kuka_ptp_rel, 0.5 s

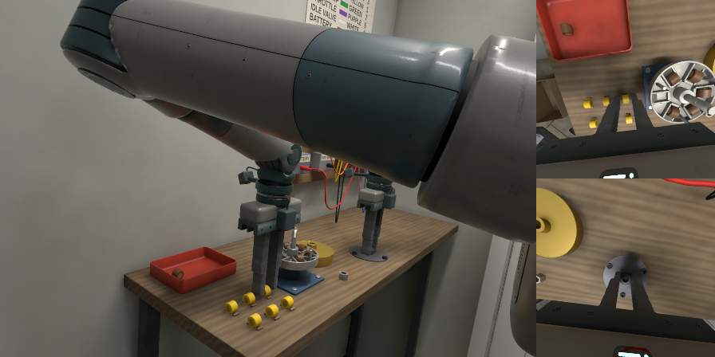R joints 100 69 -111 125 -94 78 -122, 466 -374 16, 0 0 -100, -3 -100 0, 24. L joints 103 17 -113 111 95 -67 90, 513 17 24, 0 0 -100, -2 -100 0, 27. Torso joints 573. Base. Camera 125 545 349, 60 -78 -18, -78 -62 9

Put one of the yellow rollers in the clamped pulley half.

R: GRIP(0.0)
L: PTP_REL {A1 0.40, A2 0.01, A3 0.37, A4 -0.07, A5 0.70, A6 -0.43, A7 -0.25}
L: GRIP(11.4)
